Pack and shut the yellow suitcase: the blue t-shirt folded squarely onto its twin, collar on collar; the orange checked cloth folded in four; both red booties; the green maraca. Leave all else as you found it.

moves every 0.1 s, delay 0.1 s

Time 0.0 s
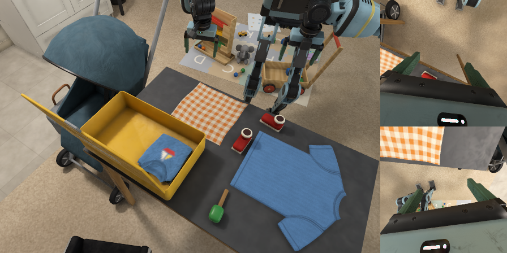C556 R511667462500600500403500526110e497625536 L607661442500600500597500474110e682610424

hold
B502501499
B509504496
B518507491
B527511487
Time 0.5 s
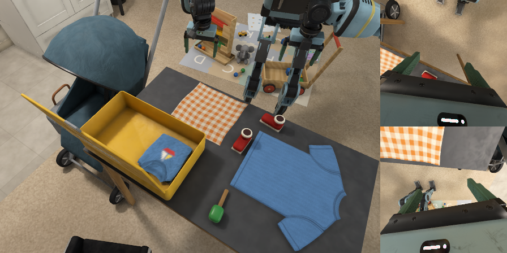C556 R511667461500600500404500527110e497625535 L606661440500600500596500473110e682610422

B535515484
B543518480
B549520477
B555521474
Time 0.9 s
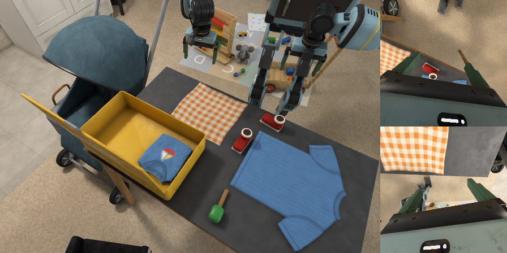C556 R510667450500600500405500532110e499625526 L604661424500600500595500468110e678610404

B559523472
B562524470
B563525470
B564525470
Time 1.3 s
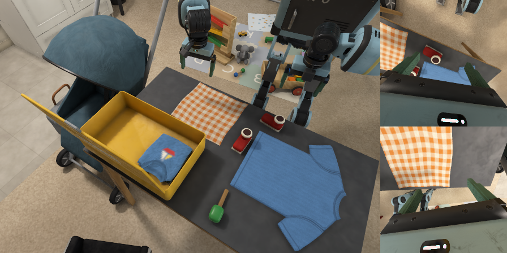C556 R506667432500600500408500540110e502625510 L598661398500600500592500460110e670610373

B563525470
B561524471
B557523473
B553521475
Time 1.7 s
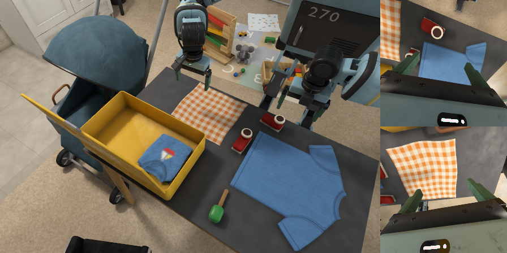C556 R501667414500600500412500548110e504625493 L589661373500600500588500452110e659610341

B547519477
B540516481
B533513484
B525510488
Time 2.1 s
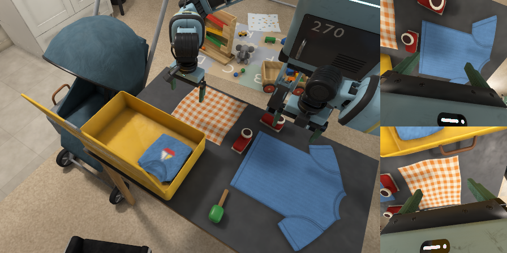C556 R496667402500600500416500554110e504625479 L581661355500600501584500446110e648610317

B516507492
B507504497
hold
hold
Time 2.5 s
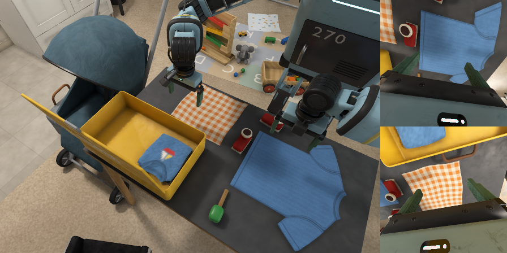C556 R494667398500600500417500555110e504625474 L579661349500600501583500445110e644610309

hold
hold
hold
hold
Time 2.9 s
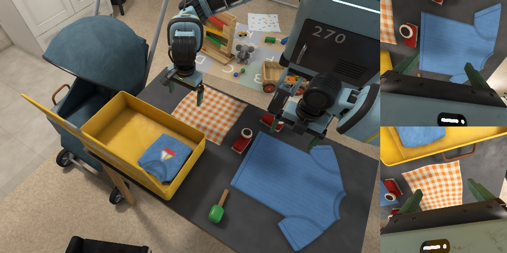C556 R495667399500600500417500555110e504625474 L579661350500600500583500445110e644610309

hold
R511500497500496500497e497497499 L507501501500497500497
R522500494500493500500e496495497 L514503503500493500492
R529500493500491500495e498500494 L518504503500491500500
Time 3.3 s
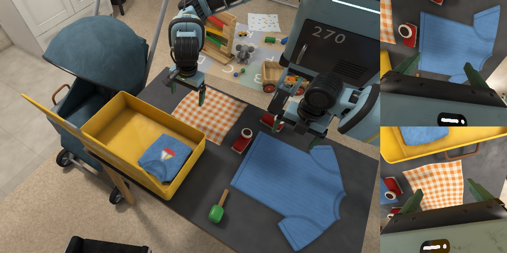C556 R498667398500600500415500552107e504625474 L581662350500600500585500447102e645610308

R532500492500490500490e499502491 L519504504500490500495
R534501491500489500500e498502489 L521506504500489500500
R534500490500488500495e496500486 L522506504500488500495
R536502491500486499500e499506484 L523507505500487500500
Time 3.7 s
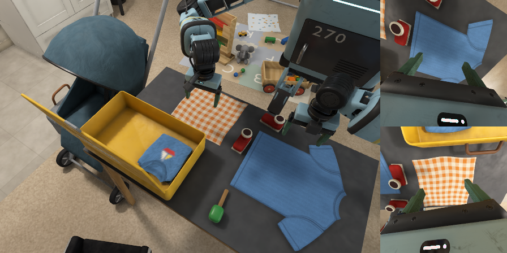C556 R512667394499600500408499538092e503625470 L589664352500600500592500462092e652613307

R538502490500486499493e500508481 L524507505500487500493
R539502490500485500500e498504478 L525507505500486500500
R539502490500484500493e499504476 L525508505500485499493
R538503490500484499500e500504474 L525509505500484499500
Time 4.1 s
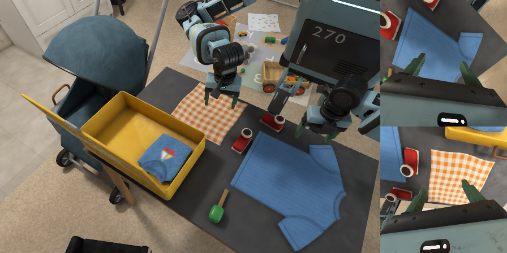C556 R528668390499600500401499517079e502627462 L600667354500600500598500482079e660617306

R537504490500483499493e502506473 L524510505500484500493
R536504490500482500500e502504471 L524510504500484500500
R535505491500482500493e503504470 L523510504500483500493
R533505491500482500500e502501470 L522511504500482500500
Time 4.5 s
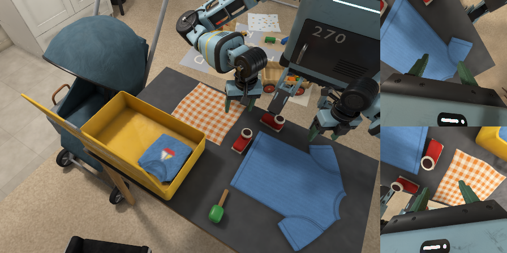C556 R544670385500600500400500491065e503629450 L611671355500600500600500506065e669621307

R531506492500482500492e504502472 L521512504500482500492
R528506492500482500500e507505476 L518511504500483500500
R526507493500481499493 L516512504500483500493
R522507494500481499500 L514512503500483500500
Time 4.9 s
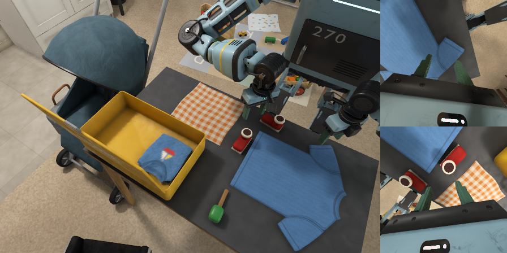C556 R557672381499600500407500464050e505631437 L619676357500600500595500533050e679625309

R519507495500481500493 L513512503500483500497
R516508495500482500500 L511512503500485500500
R514509496500483500495 L510512502500487500496
R512511496500484500500 L509513502500489500500
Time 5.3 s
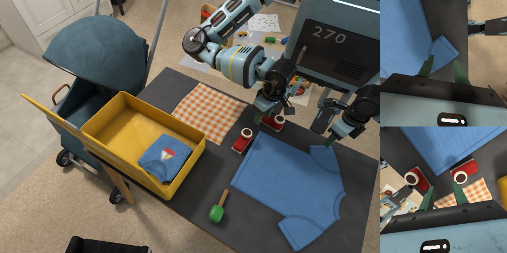C556 R565676379500600500421500439037e508633430 L624681358500600500584500554042e686629312

R510513496500484500495 L508513502500490500497
R508515497500485500500 L507513501500489500500
R506516498500486500500 L507512501500490500497
R503516499500488500500 L506512501500491500500
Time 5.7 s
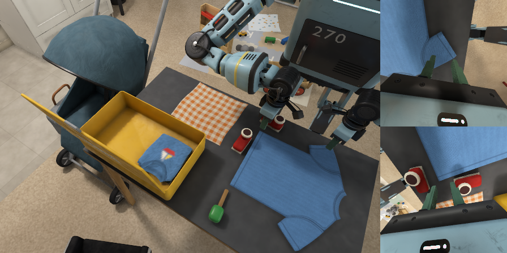C556 R569682377500600500437500422032e511634426 L628687359500600500574500568036e691632315

R502516500499492499497 L505512501499491500500
R501516501500496499500 L504511501500491500500
R500516501 L503510501500492500496
R500515500 L502509500500492500500
